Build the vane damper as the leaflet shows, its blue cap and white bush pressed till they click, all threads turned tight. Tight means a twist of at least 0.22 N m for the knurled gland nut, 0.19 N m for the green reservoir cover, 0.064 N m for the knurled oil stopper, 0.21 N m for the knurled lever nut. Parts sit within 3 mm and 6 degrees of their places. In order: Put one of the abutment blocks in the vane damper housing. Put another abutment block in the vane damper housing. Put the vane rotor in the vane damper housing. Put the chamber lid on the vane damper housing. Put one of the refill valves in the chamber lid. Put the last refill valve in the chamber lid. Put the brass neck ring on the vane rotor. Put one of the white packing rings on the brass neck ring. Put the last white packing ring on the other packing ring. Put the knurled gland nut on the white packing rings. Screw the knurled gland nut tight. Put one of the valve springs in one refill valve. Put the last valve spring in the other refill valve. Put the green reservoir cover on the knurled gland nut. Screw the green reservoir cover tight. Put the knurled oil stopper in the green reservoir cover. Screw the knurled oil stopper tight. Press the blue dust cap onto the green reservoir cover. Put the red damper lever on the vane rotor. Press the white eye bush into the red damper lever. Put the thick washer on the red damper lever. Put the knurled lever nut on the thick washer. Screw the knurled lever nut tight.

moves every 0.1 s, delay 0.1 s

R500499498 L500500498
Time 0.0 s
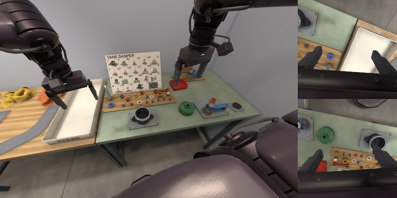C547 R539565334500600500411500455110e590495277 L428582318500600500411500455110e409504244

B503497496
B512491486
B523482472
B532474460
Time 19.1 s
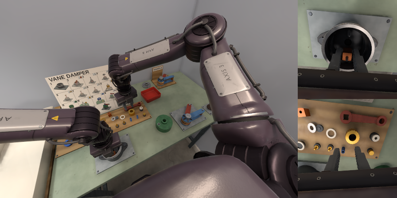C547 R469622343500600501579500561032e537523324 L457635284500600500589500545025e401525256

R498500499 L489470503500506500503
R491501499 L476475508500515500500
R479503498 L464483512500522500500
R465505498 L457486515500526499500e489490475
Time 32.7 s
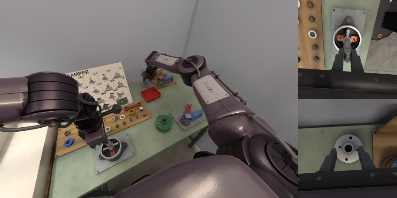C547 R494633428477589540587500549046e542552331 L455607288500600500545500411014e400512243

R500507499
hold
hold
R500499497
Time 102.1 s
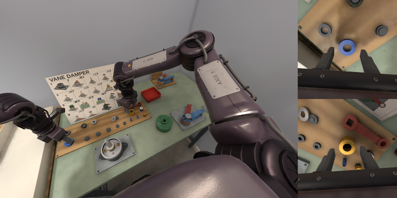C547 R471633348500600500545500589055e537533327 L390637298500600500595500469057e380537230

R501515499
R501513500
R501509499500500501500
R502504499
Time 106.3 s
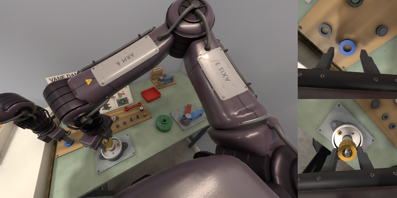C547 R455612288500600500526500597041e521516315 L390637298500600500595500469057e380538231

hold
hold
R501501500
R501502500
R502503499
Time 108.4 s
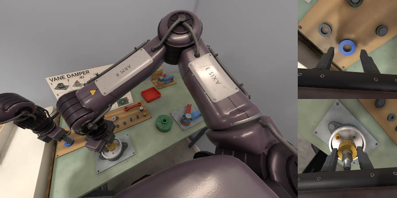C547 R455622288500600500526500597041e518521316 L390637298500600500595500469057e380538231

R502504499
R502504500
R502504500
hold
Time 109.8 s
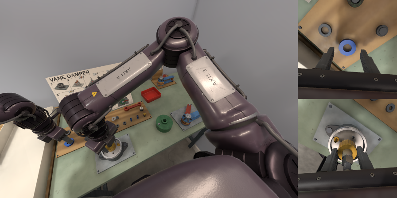C547 R456624288500600500551500586041e518524318 L390637298500600500595500469057e380538231

R501499500500555500500e499513505
R501499500500556500500e498502500
R501499499500556500500e498500499
R501499499500556500500e498499498
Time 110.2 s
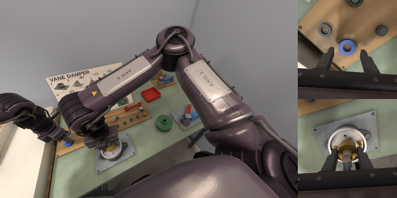C547 R455624288500600500598500520041e517529319 L390637298500600500595500469057e380538231

R501499500500556500500e498501499
R501499500500556500500e498501499
R501499500500557500500e499501500
R502499500500557499500e498499499
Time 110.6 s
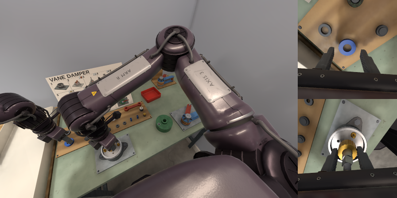C547 R455624288500600500579500438041e517528319 L390637298500600500595500469057e380537231

R502499500500556499500e498500499
R502499500500556500500e500503501
R502499500500556500500e500501500
R502499500500554500500
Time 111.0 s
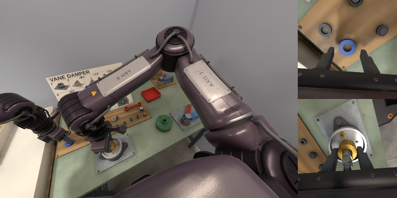C547 R455624289500600500504500400041e517529320 L390637298500600500595500469057e381538231

R502499499500545500500e500508503
R502499500500532500510
R502499499500517500508
hold
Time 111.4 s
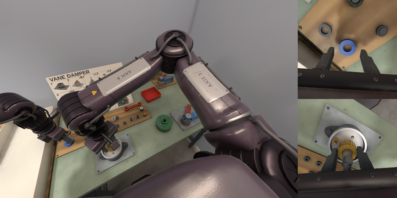C547 R455624289500600500447500415041e518531320 L390637298500600500595500469057e381537231

hold
hold
R501500500
R501500500500498500500
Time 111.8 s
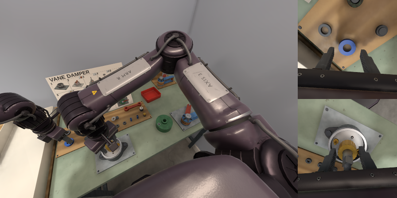C547 R455624289500600500446500416049e517531321 L390637298500600500595500469057e380537231

R501500500500488500500
R501499499500475500500
R501499499500461500500e499490496
R501499499500450500500
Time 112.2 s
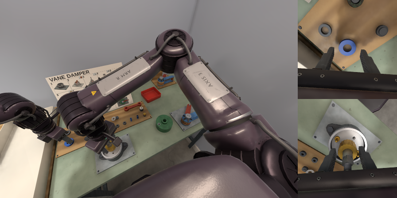C547 R455624288501600500471500404049e517530320 L390637298500600500595500469057e380538231

R502499499500445500500e499485493
R502500500500444500500
R502500500500444500500e499485492
R501499499499443500500
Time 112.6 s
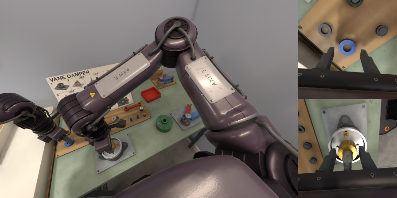C547 R455625289501600501551500414049e517524317 L390637298500600500595500469057e380538231

R501499499499443500500
R501499500500444501500e498485489
R502499500500444501500
R502499499500444500500
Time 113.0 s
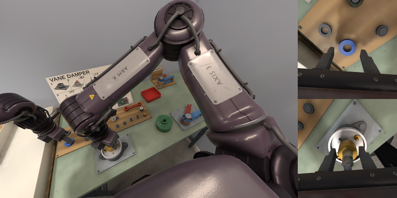C547 R455624289500600500599500484049e516517313 L390637298500600500595500469057e380538231

R502500499500444500500e496486486
R501500499500444501500
R501499500500444501500
R502499500500444500500e496487485
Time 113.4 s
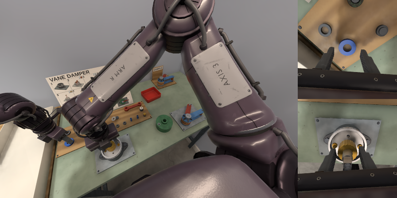C547 R455624289500600500576500565049e515511307 L390637298500600500595500469057e380538231

R501499499500443500500
R501499499500444500500
R502499500500444500500e495489483
R502499500499444500500e497493488
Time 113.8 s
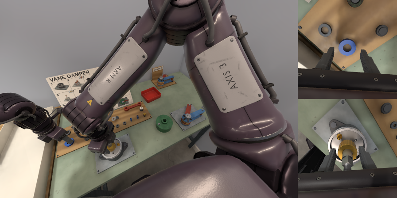C547 R455624289500600500500500600049e514505300 L390637298500600500595500469057e380538231

R501499499499444500500e498498495
R501500500500444501500e499500500
R501500500500443501500e499502502
R501499499500444500500e498502501
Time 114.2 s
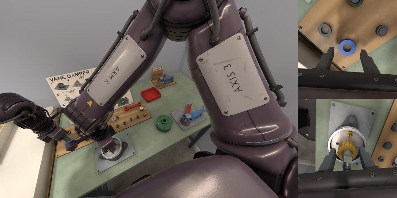C547 R455624289500600500424500565049e513503296 L390637299500600500595500469057e380538231

R501499499500444500500e498501499
R501499499500446500500e499502502
R502500499500455500500
R502499500500468500460
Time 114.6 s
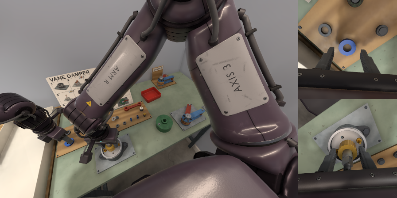C547 R455624288500600500401500488049e513503297 L390637298500600500595500469057e380538231

R502499500500483500460
R501500499500495500460
hold
hold
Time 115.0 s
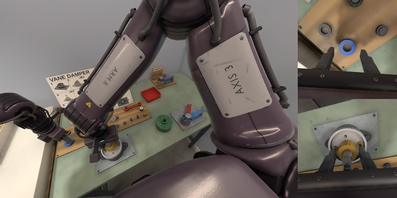C547 R455624289501600500406501466048e513502295 L390637298500600500595500469057e380538231

R502499500500500500460
R502499500500500500490
R502499500500500500490
R501499500500500500490
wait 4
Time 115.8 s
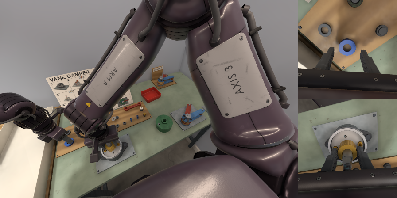C547 R455624289501600500406501466041e512502295 L390637299500600500595500469057e380538231

R502499500500513500500
R502499500500527500500
R501499500500540500500
R501499500500550500500
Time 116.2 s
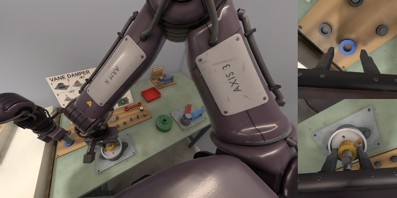C547 R456624289501600500400501494041e513503297 L390637299500600500595500469057e381538231

R502499500500555500500
R502499500500556500500
R501499500500556500500
R501499499500557500500
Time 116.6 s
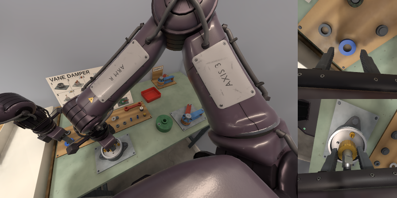C547 R455624289500600499428500570041e515509305 L390637299500600500595500469057e381538231

R502499499501556500500e501514512
R502499500500556500500
R502499500500556500500
R502499499501557500500e500514510
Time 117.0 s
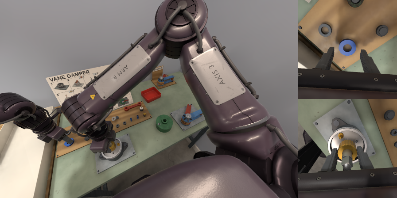C547 R455624289500600500507501600041e517515311 L390637298500600500595500469057e381537231

R501499499500557500500
R501499499500556500500
R502499499500556500500e499514507
R502499499500556500500
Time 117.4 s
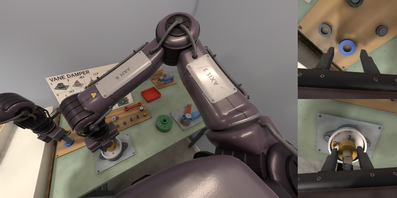C547 R455625288499600500580500559041e517522316 L390637298500600500595500469057e380537231

R502499499500556499500
R502499499500557499500
R502499499500557500500e498508502
R502499499500556500500e498500499
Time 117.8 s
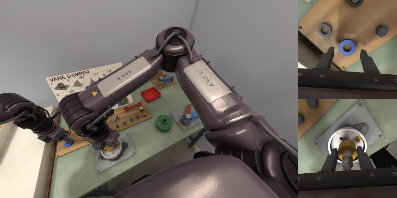C547 R455625288500600500597500477041e518529320 L390637298500600500595500469057e380538231

R501499499500556499500e498499499
R501499499500556499500e498500499
R501499499500556500500e499503501
R501499499500556500500e500500500
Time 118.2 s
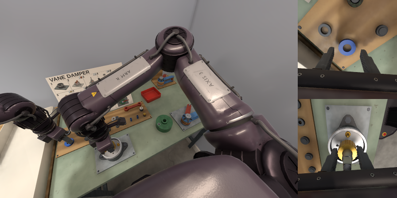C547 R455625289500600501546501411041e517529319 L390637298500600500595500469057e380538231

R501499500499557500500e500503501
R501499500499555500500
R501499500500544500500
R501499499500532500510e500502501
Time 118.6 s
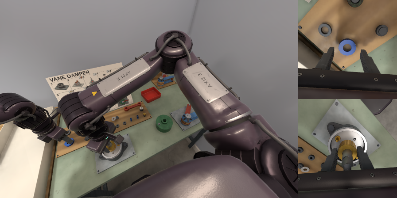C547 R455625289501600500465500406041e517531320 L390637298500600500595500469057e380538231

R501499499500517500507
R501499499500505500500
hold
hold
